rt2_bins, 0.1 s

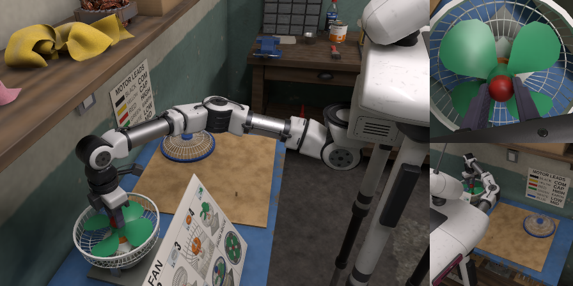R 759 362 178, 0 0 -100, -92 40 0, 31. Base. Camera 284 803 850, 31 -74 -59, -93 -36 -3

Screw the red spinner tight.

0 128 128 128 127 128 85 255 128 128 128
